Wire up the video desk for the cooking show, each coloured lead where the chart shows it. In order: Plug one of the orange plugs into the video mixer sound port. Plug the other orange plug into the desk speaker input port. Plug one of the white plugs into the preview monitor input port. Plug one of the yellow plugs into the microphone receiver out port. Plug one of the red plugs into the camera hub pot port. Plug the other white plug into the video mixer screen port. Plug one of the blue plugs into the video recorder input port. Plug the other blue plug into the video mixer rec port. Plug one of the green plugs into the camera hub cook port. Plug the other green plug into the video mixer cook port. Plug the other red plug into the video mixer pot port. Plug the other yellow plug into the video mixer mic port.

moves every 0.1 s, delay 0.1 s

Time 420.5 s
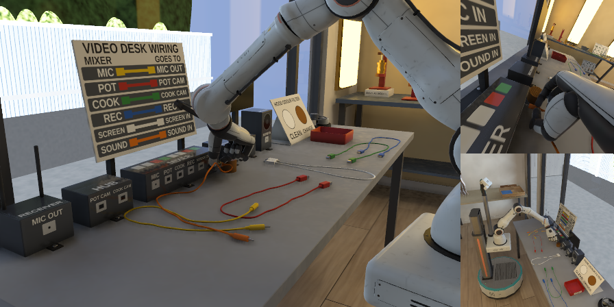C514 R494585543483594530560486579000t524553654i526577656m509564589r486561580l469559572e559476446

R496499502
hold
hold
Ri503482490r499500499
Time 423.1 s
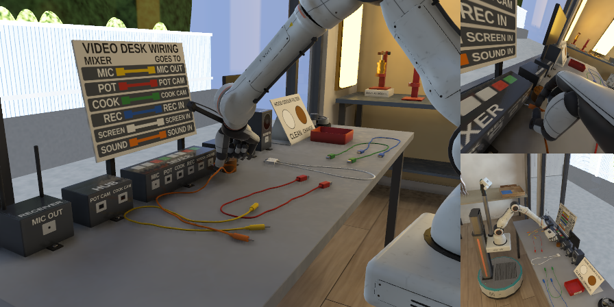C514 R495585540475594523531485594000t525553654i527577657m509564589r485561579l469559572e567469443

hold
hold
hold
R501498500501506500500
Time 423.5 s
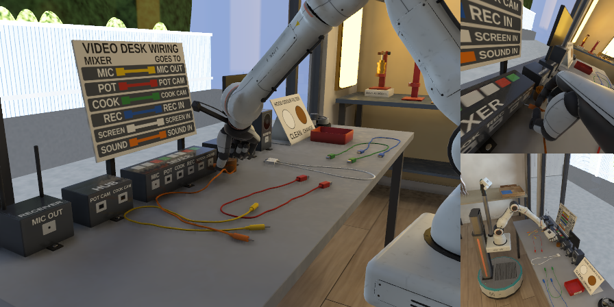C514 R495585540473594521526486596000t525553654i527577657m509564589r485561579l469559572e570467443

R501498501501512500500
R501498502500514500500
R501499502500514500500i503483490
R501499502500514499500
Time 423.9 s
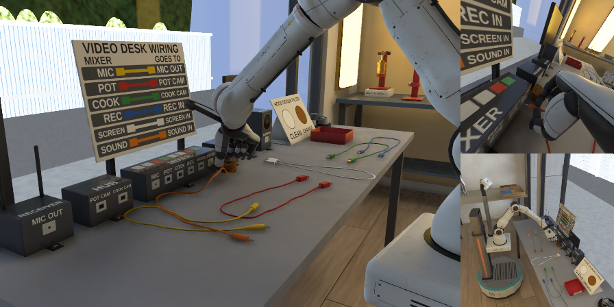C514 R495585541476594526542486590000t525553654i527577657m509564589r485561579l469559572e567469443

R501499502500514499500
R500498501500512500500
R501499501500509500500
R501499501500505499500
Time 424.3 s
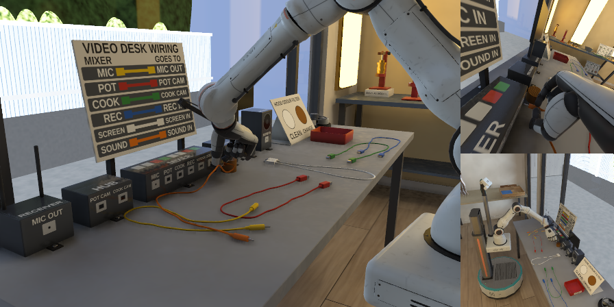C514 R496584542481594530558486580000t525553654i527577657m509564589r485561579l469559572e562473444

R501500500500502499500
hold
hold
R499499501
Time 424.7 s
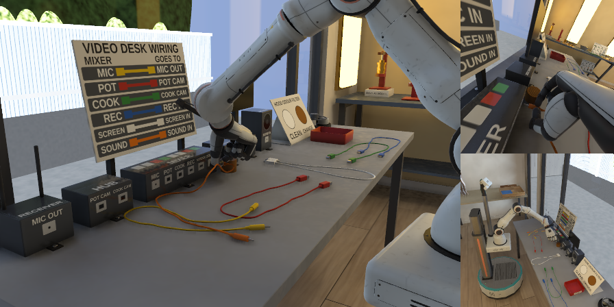C514 R496585542483594530560486578000t525553654i527577657m509564589r485561579l469559572e560474445

R498499502
R498499502
R498499501
R498499501
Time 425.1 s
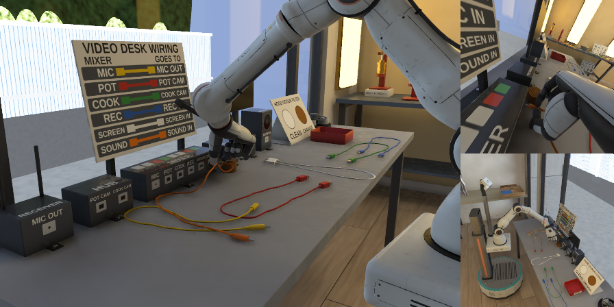C514 R495585543483594530560485578000t525553654i527577657m509564589r485561579l469559572e560475445

R498499501
R498499502
R498499502
R498499501
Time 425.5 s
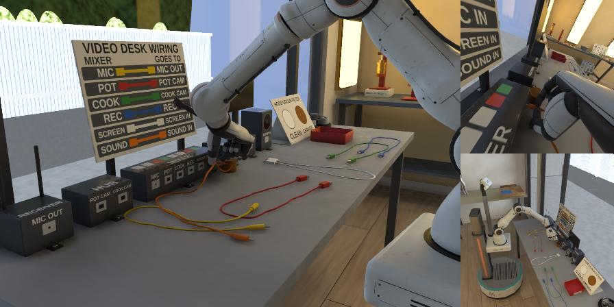C514 R494585544484594530560485578000t525553654i527577657m509564589r485561579l469559572e559476446

hold
hold
hold
R498498501500499500500
R497498501
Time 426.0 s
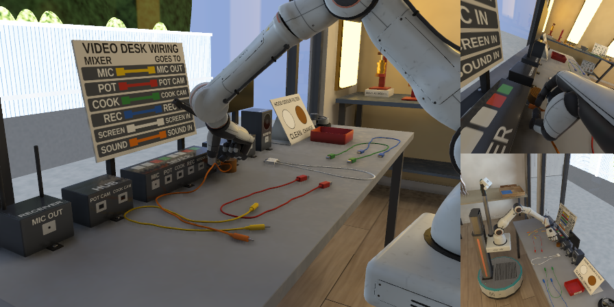C514 R494585544483594530560485578000t525553654i527577657m509564589r485561579l469559572e558476446

R496498502500499500500
R495498502500499499500
R495498501
R494498501500499500500
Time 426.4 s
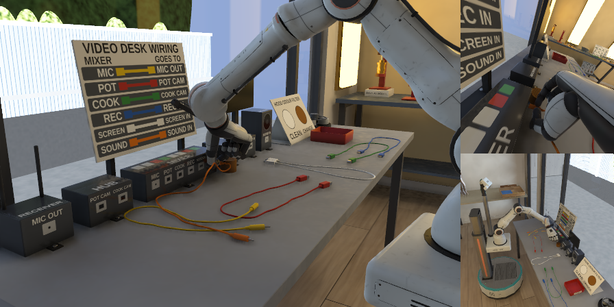C514 R493585544485594530559485579000t524553654i527577657m509564589r485561579l469559572e558477446

R494498502
R493498503
R492498503t506520489
R491498503t503518490i503481488
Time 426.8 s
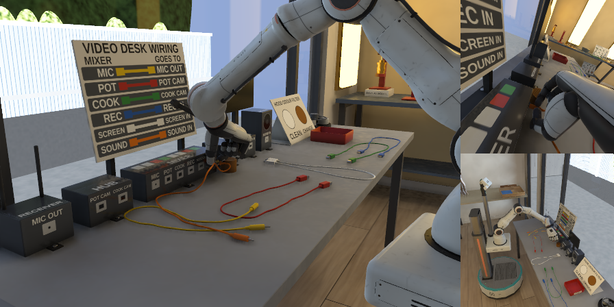C514 R492585545484594529559485579000t523553654i527578657m509564589r485561579l469559572e558477447

R491498503
R491498504
R492497503
R492497503
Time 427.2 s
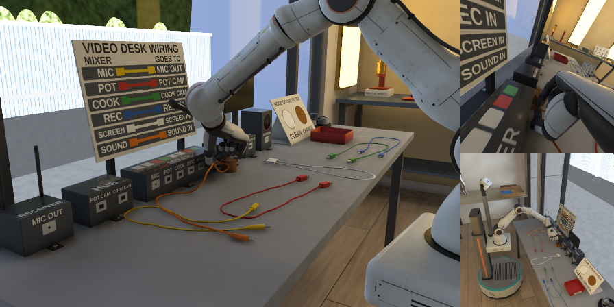C514 R491585546484594529559485579000t522554654i526578657m509564589r485561579l469559572e557478447

hold
hold
hold
R497497500
R500497498
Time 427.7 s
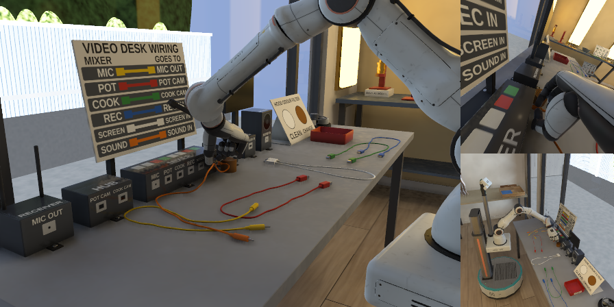C514 R490585546484594529559485580000t520554654i526578657m509564589r485561579l469559572e556479447

R501497497
R502497496
R502497497
hold
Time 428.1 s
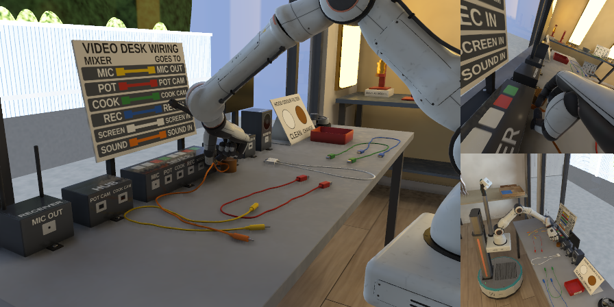C514 R491585545484594530559485580000t522553654i526578657m509564589r485561579l469559572e557478447

hold
Rt502510495i502490494
R501498498t499500500i500499500
Rt500499500i500501500
Rt500498500i500502500
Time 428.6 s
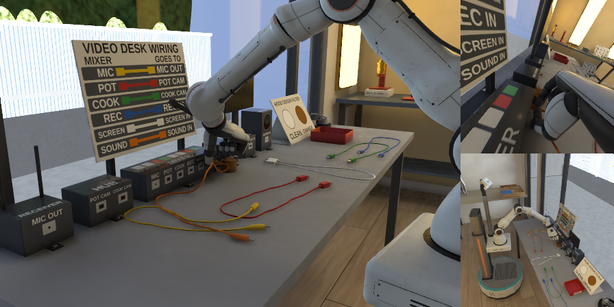C514 R491584545484594529559485580000t523553654i526578658m509564589r485561579l469559572e557478447

R500499499t500497500i500502499
Rt500497500i500502499
Rt501494500i499508499m500498506r500497504l501498504
Rt501496500i498508499m500499508r501496505
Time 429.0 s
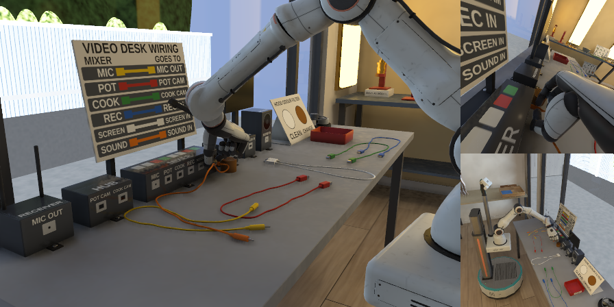C514 R491584545484594529559485580001t522550654i526581657m509564589r485561579l469559572e557478447

Rt502497501i499505500m500500508r500497509l501497508
Rt501499500i499500500m500500508r500499507
R502498499t501498500i500501500m500499507r500499505
R507491496500498500500i500501500r500500503l501500502
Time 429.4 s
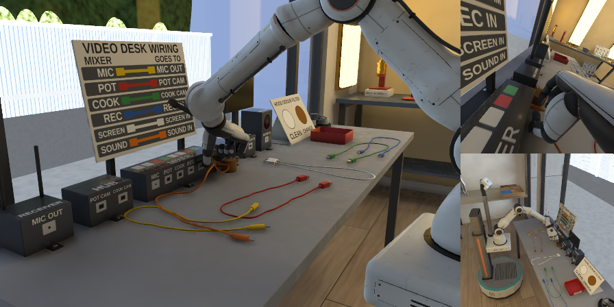C514 R491584545484594530558485580009t524546655i525588657m509563599r486557588l469556580e557478447

R513482492501496500500m500500503r500500503l501500502
R518475486503491500500r500500503l500500503
R519476481504487500500
R516483480504484500500l500500502
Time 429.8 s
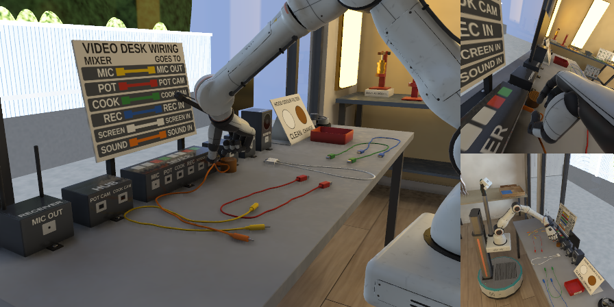C514 R495578541482594530552483583010t524545654i525589657m509562605r486557592l470556583e564470442

R510491482504483500500r500500501
R507495484505484500500
R506495485504485501500
R506496486503486502500
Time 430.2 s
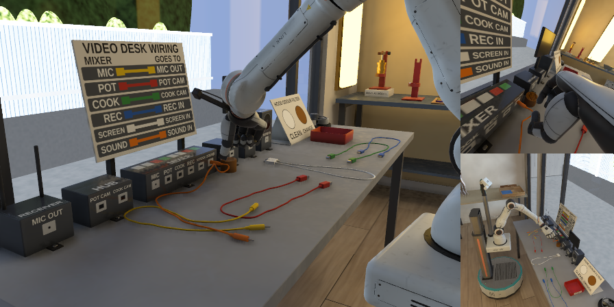C514 R500573534475591532530476592010t524544654i525589657m509562605r486557594l469555585e576461434

R506496488503488502500
R506497488503488502500
R505497488503488502500
R505497489503489502500
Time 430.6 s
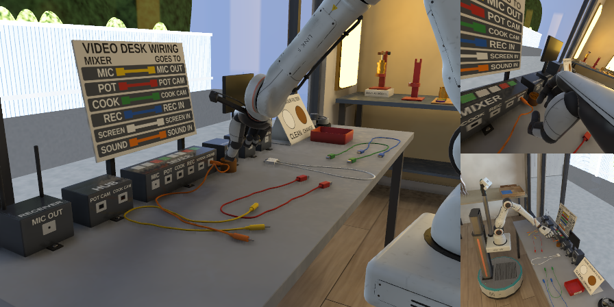C514 R501572528467589531512471595010t524544654i525589657m509562605r486557594l469555585e583457430

R504497490503490502500
R504497491502490502500
R504497491502490502500
R503497492502491502500
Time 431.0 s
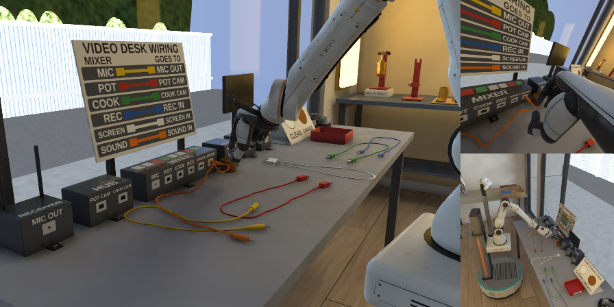C514 R502571523460587529497467594010t524544654i525589657m509562605r486557594l469555585e589455428

R503497491502491502500
R503498491502491501500
R502498491502491501500
R502498491501490501500
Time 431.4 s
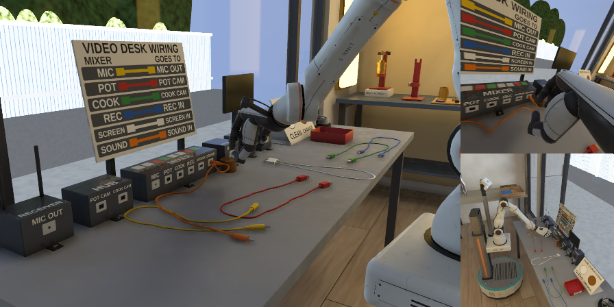C514 R503570519455585526485464592010t524544654i525589657m509562605r486557594l469555585e592454426

R502498490501490502500
R501498489501490501500
R499498489501489501500
R499499488501489501500
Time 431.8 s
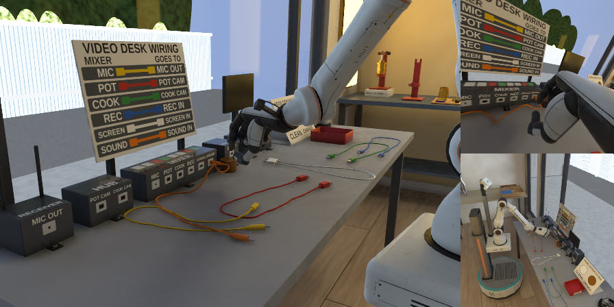C514 R503569514451584521472461588010t524544654i525589657m509562605r486557594l469555585e595454425

R499499487502488501500
R498499486502487500500
R498500485501486500500
R498499484501485501500
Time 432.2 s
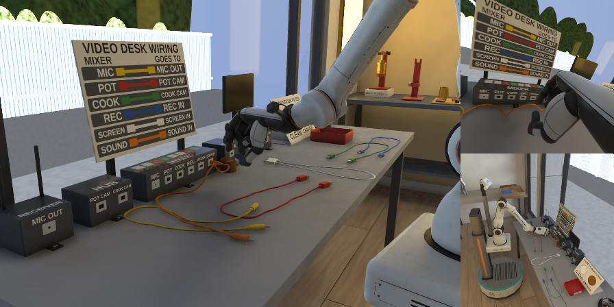C514 R502569508447584515457459580010t524544654i525589657m509562605r486557594l469555585e597453425

R498499483502484501500
R496500481502483501500
R496500480502482501500
R496499480502482501500
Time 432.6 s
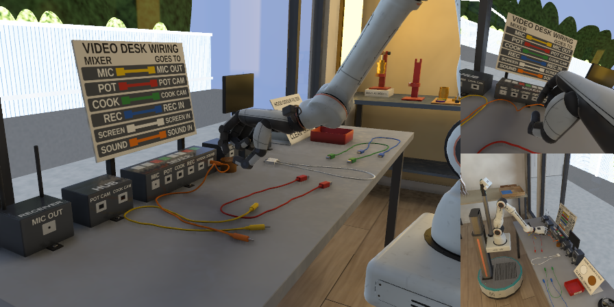C514 R500569500445583505439456566010t524544654i525589657m509562605r486557594l469555585e597453427

R496499480501481502500
R496500480501481502500
R496500480501482501500
R496499480501482501500
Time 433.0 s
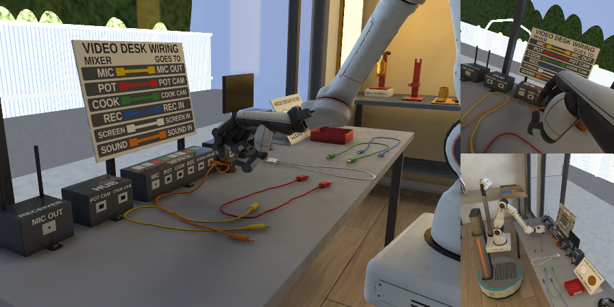C514 R498569490444583492424453546010t524544654i525589657m509562605r486557594l469556585e596455431

R496499481500481500500
R496500481499481499500
R497501482499482497500
R497501483499482495500
